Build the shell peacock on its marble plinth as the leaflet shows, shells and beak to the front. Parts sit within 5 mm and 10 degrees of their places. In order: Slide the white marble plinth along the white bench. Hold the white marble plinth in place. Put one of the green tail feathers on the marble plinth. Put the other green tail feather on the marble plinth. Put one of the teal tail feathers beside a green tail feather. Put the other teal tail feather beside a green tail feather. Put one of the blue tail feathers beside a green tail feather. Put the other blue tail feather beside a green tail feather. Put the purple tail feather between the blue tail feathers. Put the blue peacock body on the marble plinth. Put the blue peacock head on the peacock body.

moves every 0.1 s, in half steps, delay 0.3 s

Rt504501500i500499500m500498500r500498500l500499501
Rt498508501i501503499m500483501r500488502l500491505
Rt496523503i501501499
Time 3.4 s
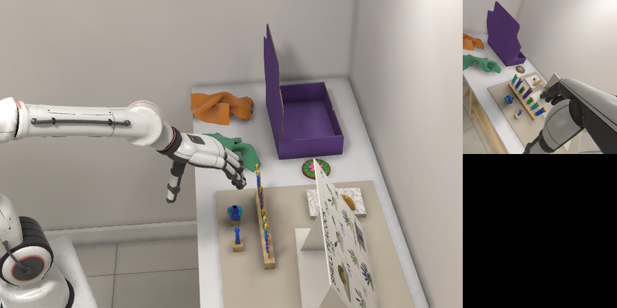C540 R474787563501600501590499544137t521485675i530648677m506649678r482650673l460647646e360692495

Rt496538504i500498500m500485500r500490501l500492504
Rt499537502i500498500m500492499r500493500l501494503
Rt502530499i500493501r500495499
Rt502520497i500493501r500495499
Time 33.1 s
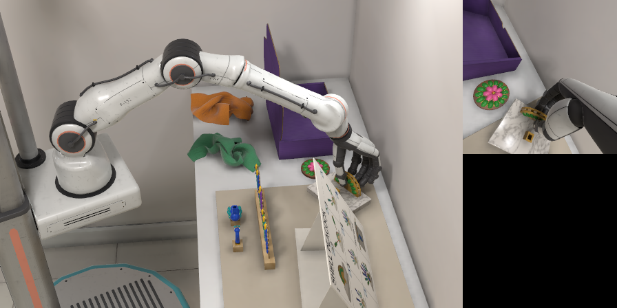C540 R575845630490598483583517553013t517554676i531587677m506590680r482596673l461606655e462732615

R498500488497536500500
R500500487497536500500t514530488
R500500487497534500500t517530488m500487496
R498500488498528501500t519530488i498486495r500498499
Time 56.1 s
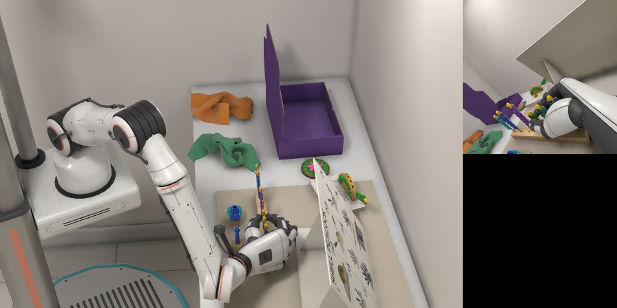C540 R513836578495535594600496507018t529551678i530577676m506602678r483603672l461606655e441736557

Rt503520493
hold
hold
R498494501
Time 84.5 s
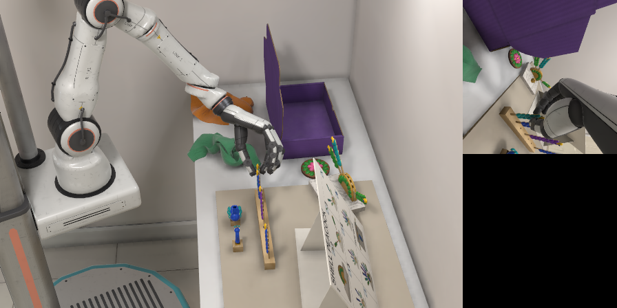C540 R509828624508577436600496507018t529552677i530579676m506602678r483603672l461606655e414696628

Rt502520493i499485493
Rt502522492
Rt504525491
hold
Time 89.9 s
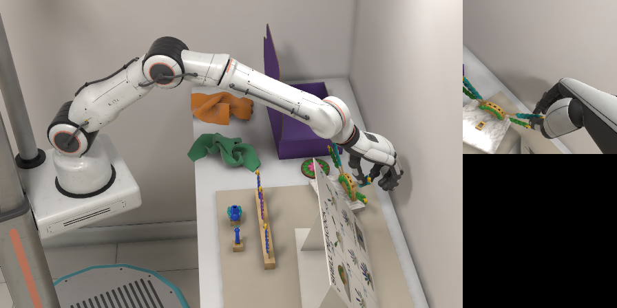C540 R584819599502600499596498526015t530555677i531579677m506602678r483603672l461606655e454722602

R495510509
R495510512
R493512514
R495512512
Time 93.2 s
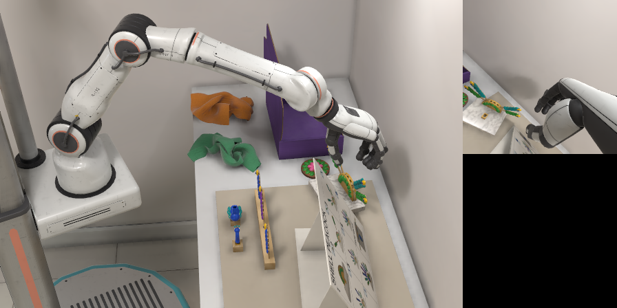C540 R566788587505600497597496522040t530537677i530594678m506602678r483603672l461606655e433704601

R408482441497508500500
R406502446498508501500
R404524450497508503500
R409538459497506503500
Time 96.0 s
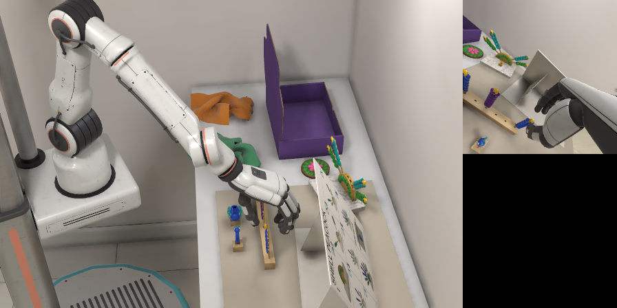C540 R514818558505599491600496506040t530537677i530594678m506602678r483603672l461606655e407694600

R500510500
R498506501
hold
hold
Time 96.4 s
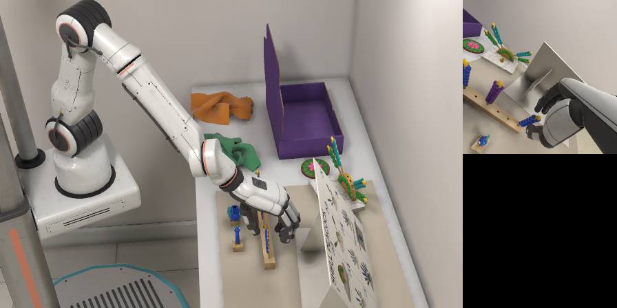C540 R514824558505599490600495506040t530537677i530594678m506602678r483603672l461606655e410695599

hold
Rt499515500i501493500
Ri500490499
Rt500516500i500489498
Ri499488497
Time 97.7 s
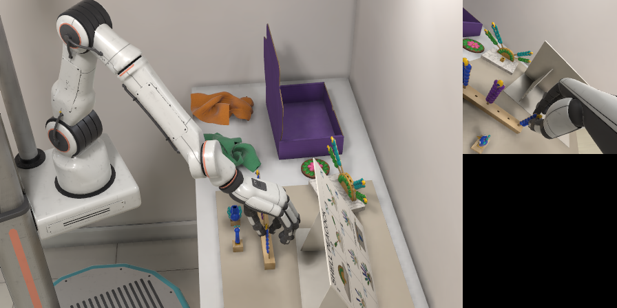C540 R514824558505599490600495506017t529551678i530577676m506602678r483603672l461606655e410695598

hold
R500494500
R500486500
R500478500
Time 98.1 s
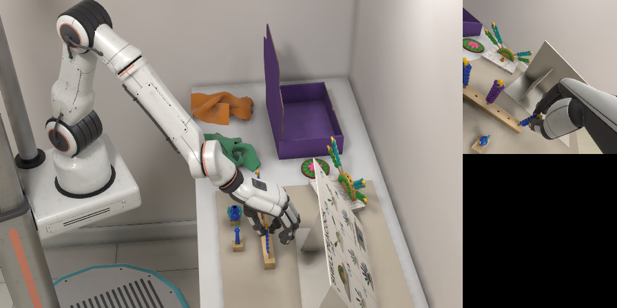C540 R514824558505599490600495506017t529552677i531577675m506602678r483603672l461606655e411695598

R498472501
R498464501
R498458501
R498470501
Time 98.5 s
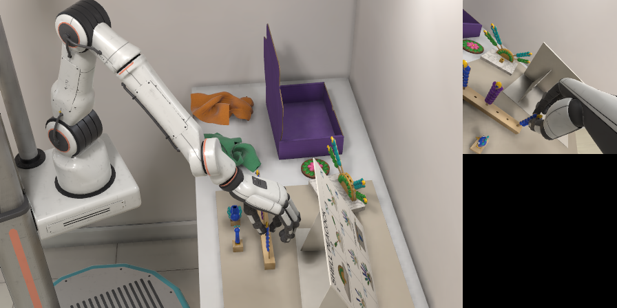C540 R514821558505599490600495506017t529552677i531577675m506602678r483603672l461606655e409694600

R498484501
hold
hold
hold
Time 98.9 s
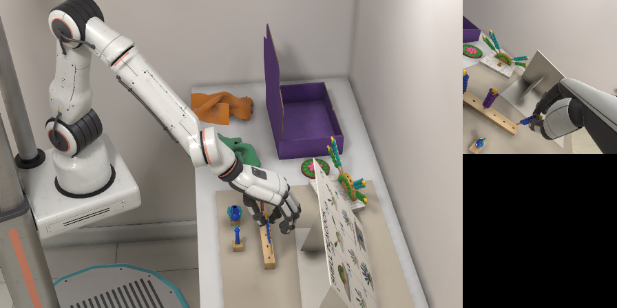C540 R514814558506599490600495506017t529551677i531576675m506602678r483603672l461606655e405693602

R501474504
R505446512501500502500
R511420520504498502500
R514408527505498503500
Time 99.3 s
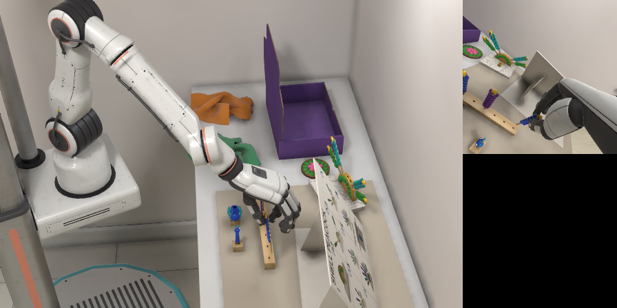C540 R515812558506599490600495506017t529551677i531576675m506602678r483603672l461606655e404693602

R519398529505498503500
R521396532505498503500
R526398535507496502500
R531400537508496504500
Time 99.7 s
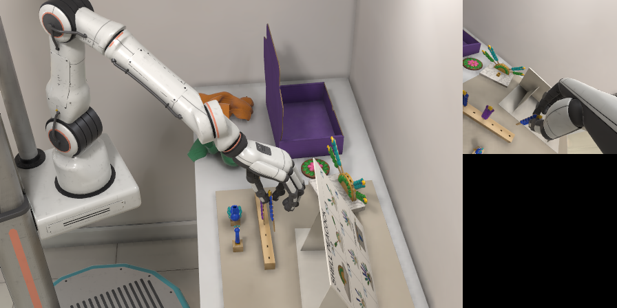C540 R518793564504600493600496508017t529551677i531576675m506602678r483603672l461606655e398691607

R536404540508496504500
R541412544508496504500
R552422548511496504500
R565432553511496504500
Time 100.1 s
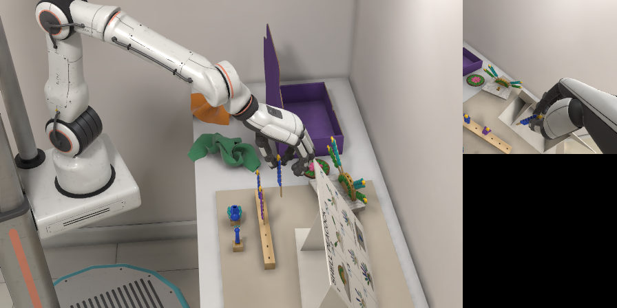C540 R525771572502600499599498510017t529551677i531576675m506602678r483603672l461606655e398691608

R576460557511494504500
R584486561513494503500
R583520556514494504500
R580542550513496503500
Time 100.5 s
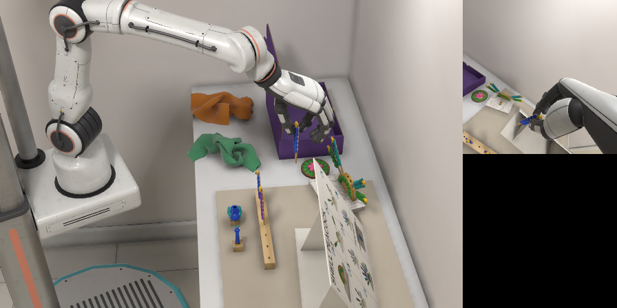C540 R538757584498600506599501514017t529551677i531576675m506602678r483603672l461606655e409694605

R578564544510496502500
R572572537508496501500
R565580532510496500500
R561586530509498498500
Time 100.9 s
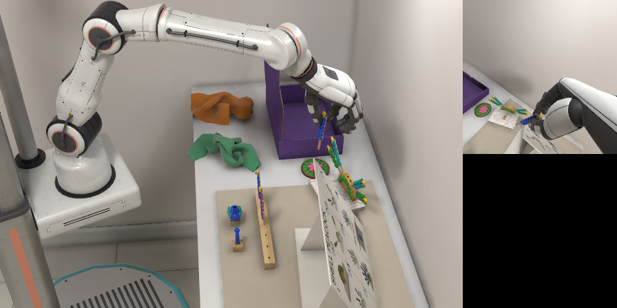C540 R556765596493599514598504518017t529551677i531576675m506602678r483603672l461606655e428701602

R556590527506498498500
R554592525506498498500
R552594522507498499500
R548594520
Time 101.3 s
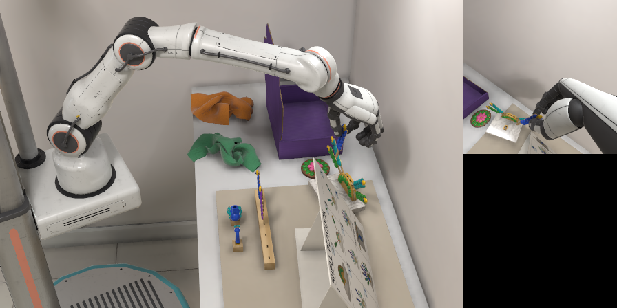C540 R569783603491598519598505521017t529551677i531576675m506602678r483603672l461606655e443711601

R535582518504500499500
R520564515
R509536508
R501514504
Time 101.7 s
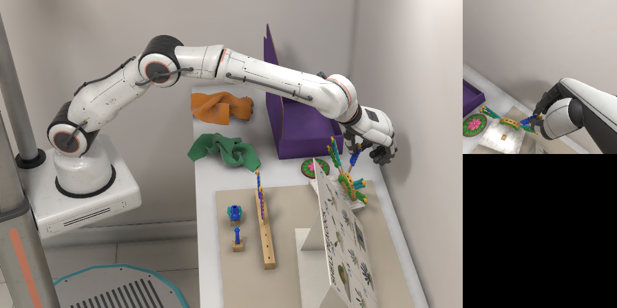C540 R580803608489597522597506523017t529551677i531576675m506602678r483603672l461606655e455723600

R497502500
R497500500
hold
hold
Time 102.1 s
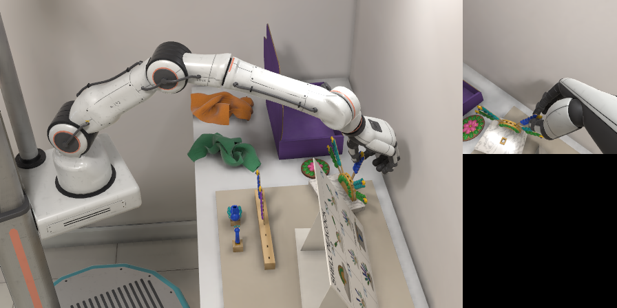C540 R581808610490597523597505522017t529551677i531576675m506602678r483603672l461606655e456725600

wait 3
R497496500
hold
hold
R496498501
hold
hold
R498502504
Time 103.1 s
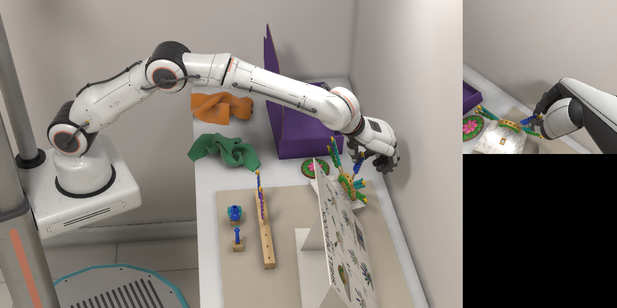C540 R581808609490597523597505522017t529551677i531576675m506602678r483603672l461606655e456725600

R498506507498500501500
R496508508
R495508507
R495510507
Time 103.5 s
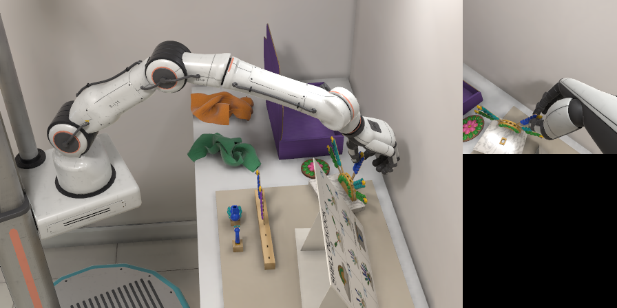C540 R581809610490597522597505522017t529551677i531576675m506602678r483603672l461606655e456725601

R495512507
R495514507
R495516507
R495516507
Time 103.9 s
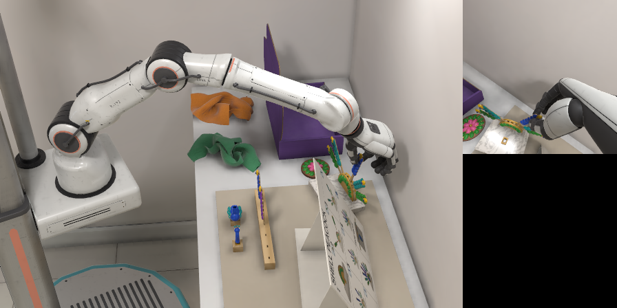C540 R581812611490597522597505522017t529551677i531576675m506602678r483603672l461606655e456725601

R497514505
R497508503
R497504503
hold
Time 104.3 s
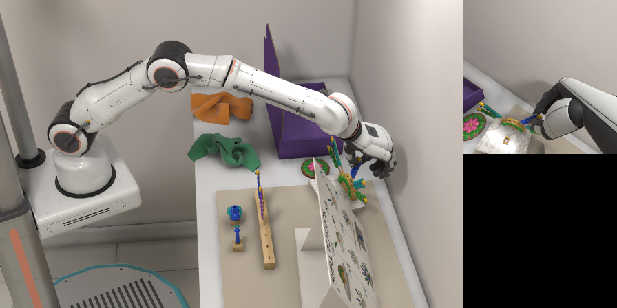C540 R580816613490597522597505522017t529551677i531576675m506602678r483603672l461606655e457725602

hold
hold
Rt507484499i499507500
Rt512485498
Rt515485498i498508500
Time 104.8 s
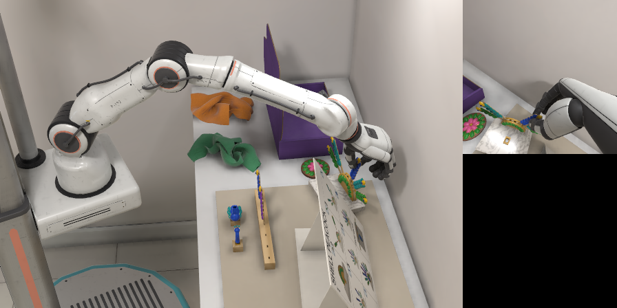C540 R580816613490597522597505522017t529551677i531576675m506602678r483603672l461606655e457726602

Rt502488500i499507500
Rt493497501i500511502
Rt489501502
Rt492504501i501506503
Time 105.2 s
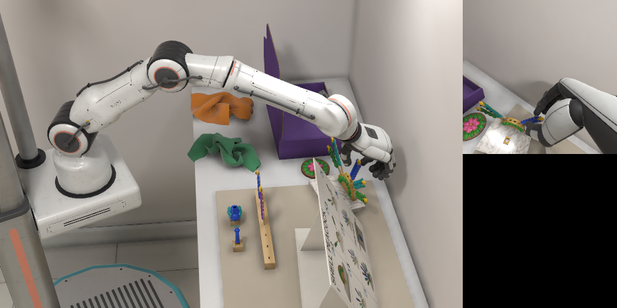C540 R580817613490597522597505522035t542536675i529583675m506602678r483603672l461606655e457726602

hold
hold
hold
R499476493
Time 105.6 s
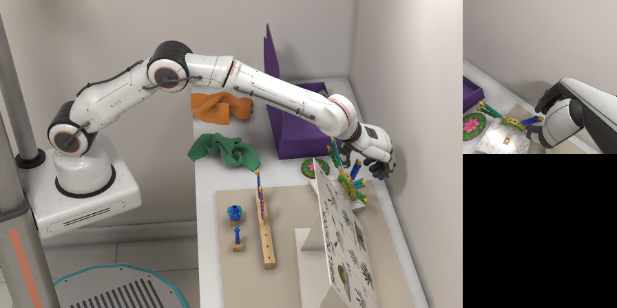C540 R580816613490597522597505522041t531536677i530594678m506602678r483603672l461606655e457725602

R497452487
R481432490502502499500
R459434503503502500500
R433450519504502499500
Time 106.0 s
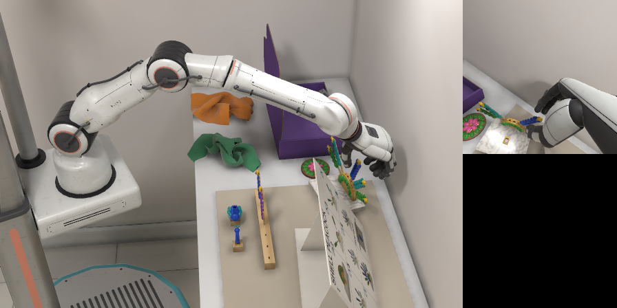C540 R580812611490597522597505522040t530536677i530593678m506602678r483603672l461606655e456724601

R413470533504504499500
R403486536506504501500
R399492534507504499500
R397500526507504499500
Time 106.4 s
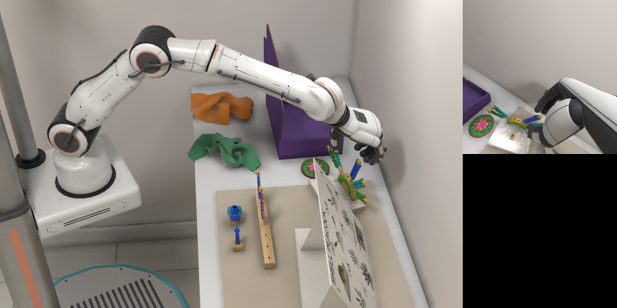C540 R568801614492596525598503520040t530536677i530593678m506602678r483603672l461606655e443711603

R394502520507504499500
R395506508508504501500
R395510499510504500500
R398514483510506500500
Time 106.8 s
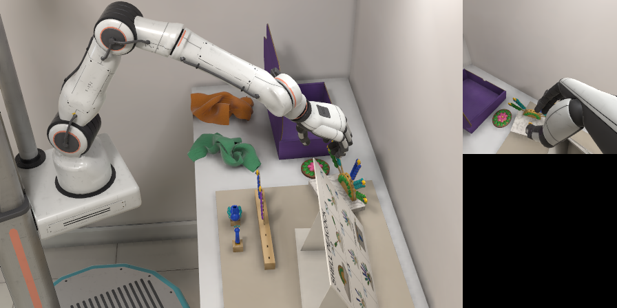C540 R546801620495595530599500516040t530536677i530593678m506602678r483603672l461606655e424699607

R399518469510506500500
R411524455510504500500
R420530444510504500500
R441532447507504499500
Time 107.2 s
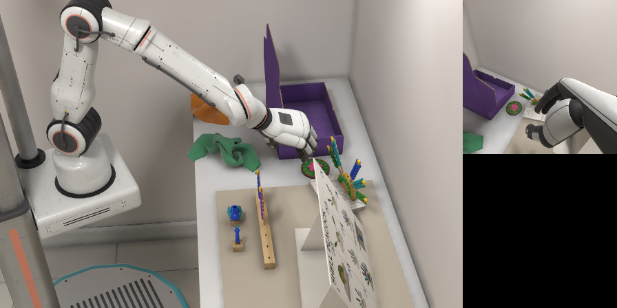C540 R524803617499593537599497510040t530536677i530593678m506602678r483603672l461606655e407693608

R463530461506504501500
R481520477
R494510489
hold
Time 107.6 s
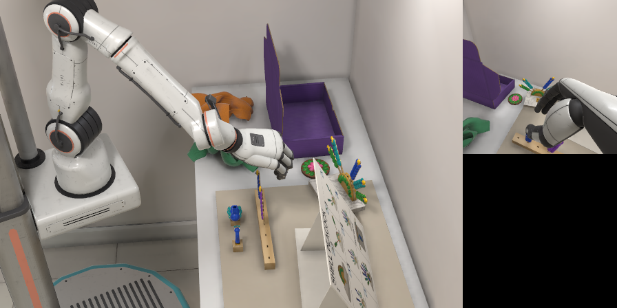C540 R511810607503591542600494506040t530536677i530593678m506602678r483603672l461606655e402692606

hold
hold
hold
hold
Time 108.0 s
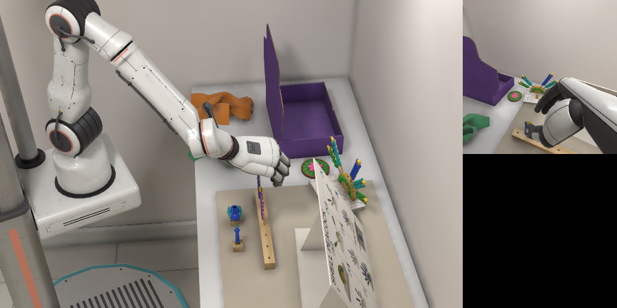C540 R510811606502591542600495506040t530536677i530593678m506602678r483603672l461606655e403692606

hold
R500500500
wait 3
R499526508
R500552516497500500500
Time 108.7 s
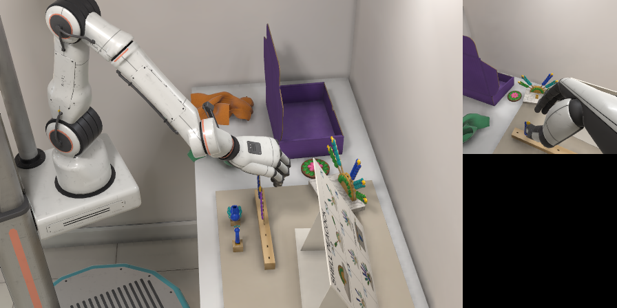C540 R510811605501591542600495506040t530536677i530593678m506602678r483603672l461606655e403692605

R500558516
R500546513
R498532507
R499520506
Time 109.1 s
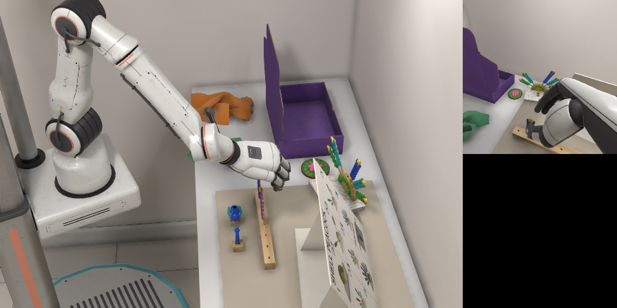C540 R511820608501591541600496507040t530536677i530593678m506602678r483603672l461606655e408693604

R500512503
R498506501
R498502501
R498500501
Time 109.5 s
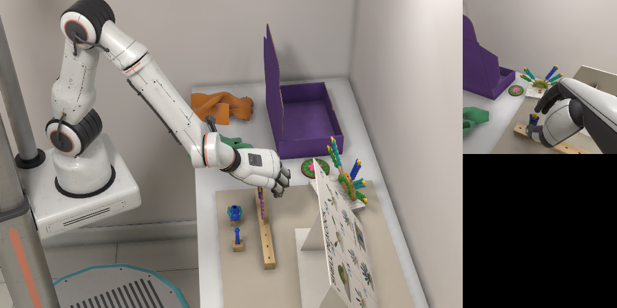C540 R511825609501591541600496507040t530536677i530593678m506602678r483603672l461606655e412695603

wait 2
Rt499509500i500493500
Rt499516500i501489498
Rt499516500i501489498
Rt500511500i500488497
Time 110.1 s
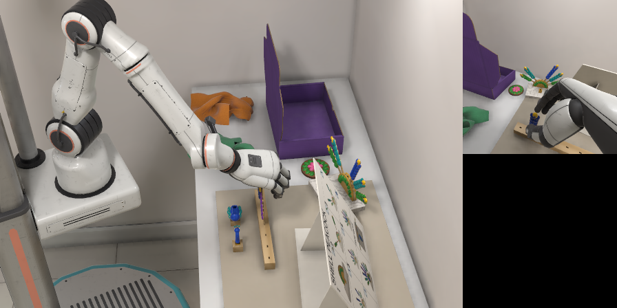C540 R510826609501591541600496507040t530537677i530593678m506602678r483603672l461606655e412695603

Ri499489498
Ri499489497
Rt500508497i498488496
Rt500511496i498486494
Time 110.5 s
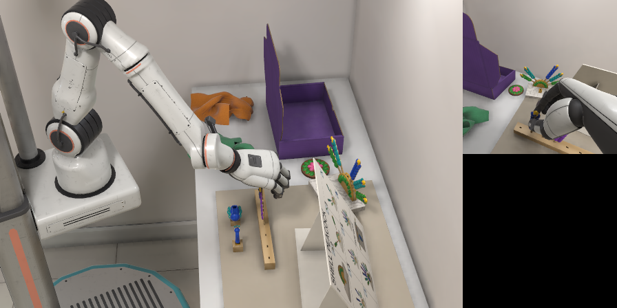C540 R510826609501591541600496507018t529552678i531580676m506602678r483603672l461606655e412695603

Rt500513495i498485493
Rt501517494i499485493
Rt503522493i500485493
hold
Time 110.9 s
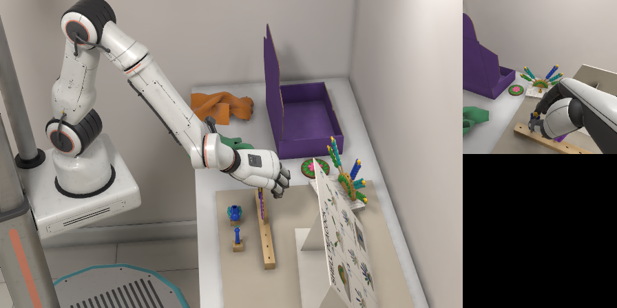C540 R510826609501591541600496507018t528550678i529576676m506602678r483603672l461606655e412695603

hold
R500494500
R500486500
R500478500
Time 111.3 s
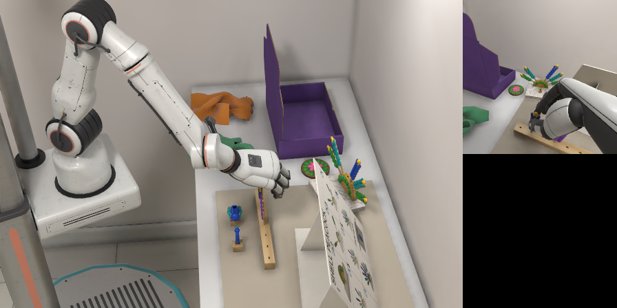C540 R510826609501591541600496507017t529552677i530577676m506602678r483603672l461606655e412695603

R498474501
R498464501
R499460498
R499468498
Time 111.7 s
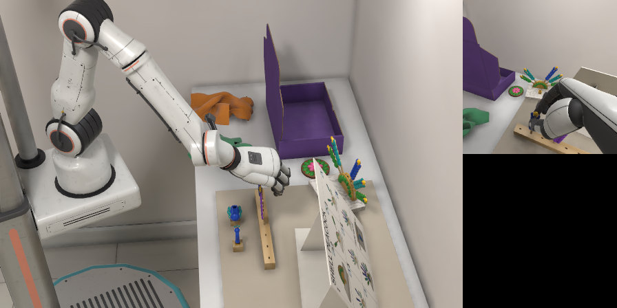C540 R511822609501591541600496506017t529552677i530577676m506602678r483603672l461606655e409694604

R498486501
hold
hold
hold
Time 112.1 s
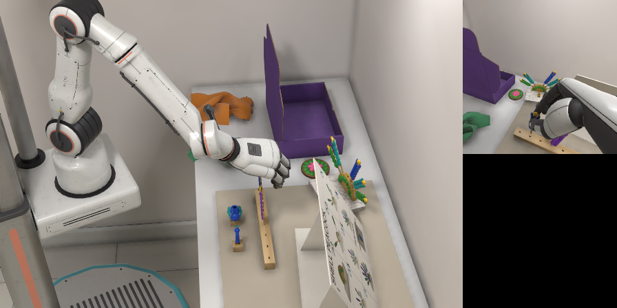C540 R511816609502591541600495506016t529552677i530577676m506602678r483603672l461606655e405693606

R516490510497498500500
R539484522494494499500
R563482536490492500500
R581484545486490499500
R590484550483490498500
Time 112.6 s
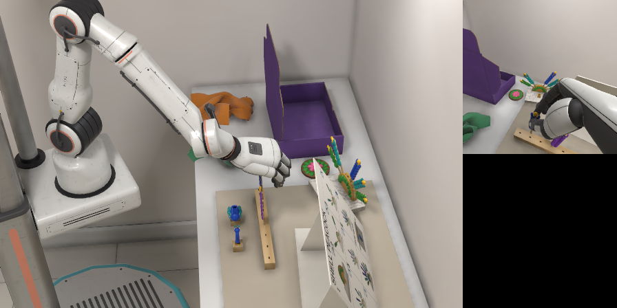C540 R513814611501592540600495508016t529552677i530577676m506602678r483603672l461606655e407693606

R592484551483490498500
R590482550485490497500
R592482549485490497500
R590482550485490497500
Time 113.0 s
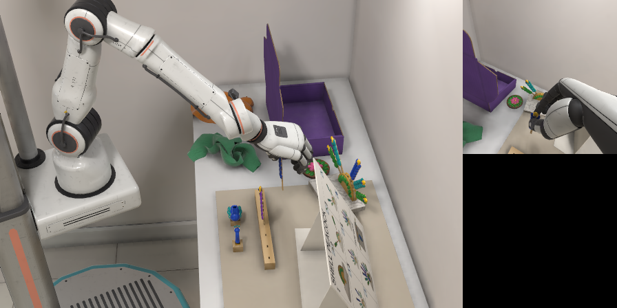C540 R531812620498595530599498516016t529552677i530577676m506602678r483603672l461606655e418696608

R590482550483490496500
R593482550483490496500
R588484547486490496500
R569494534489492496500
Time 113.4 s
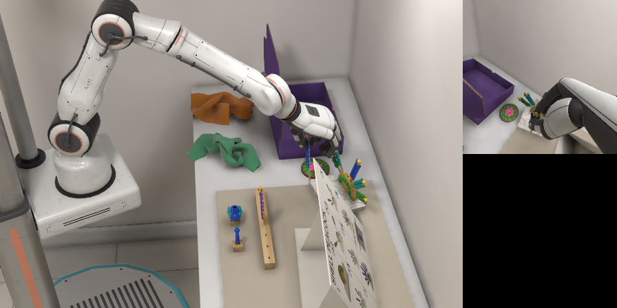C540 R551809630496598518597500525016t529552677i530577676m506602678r483603672l461606655e431702611

R549502522492496496500
R526504510496498495500
R510500502
hold
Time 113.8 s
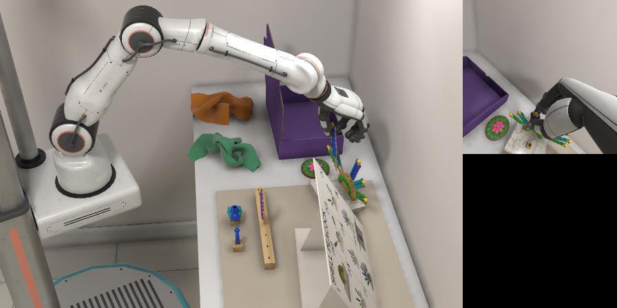C540 R568807639495600508595502531016t529552677i530577676m506602678r483603672l461606655e444711615

R500498500
hold
hold
hold
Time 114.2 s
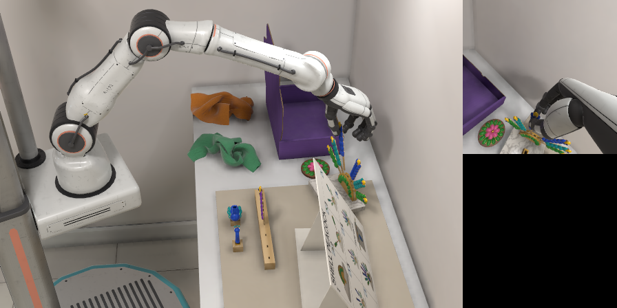C540 R571807640497600507595501532016t529552677i530577676m506602678r483603672l461606655e445712615

hold
hold
R496496498
hold
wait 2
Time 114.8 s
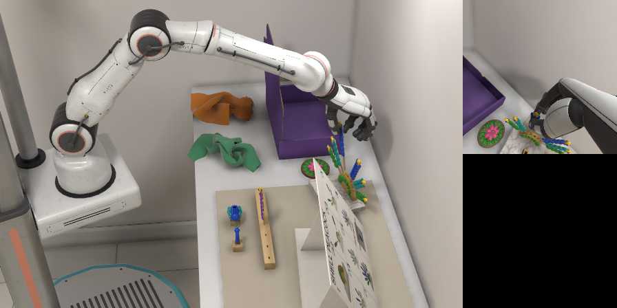C540 R571808640497600507595501532016t529552677i530577676m506602678r483603672l461606655e444712615

R500504500497498500500
R503508500
R502510499
R500510497
R499512496
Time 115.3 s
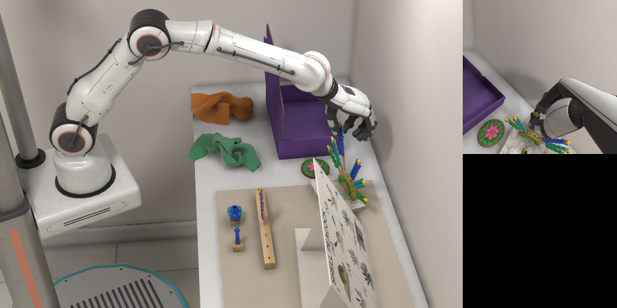C540 R571808640497600506595501532016t529552677i530577676m506602678r483603672l461606655e445712616

R499514496
R499516493
R499516493
R499514493
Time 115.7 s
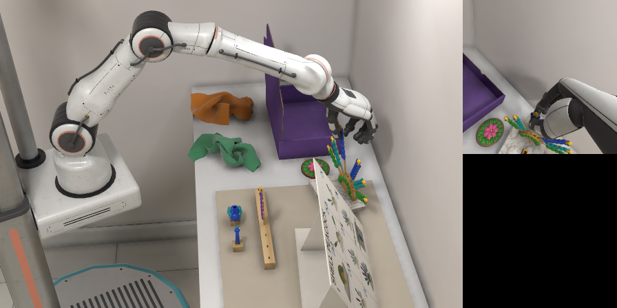C540 R572811639497600505595501533016t529552677i530577676m506602678r483603672l461606655e446713615

R501512494
R499510496
R497506497
hold
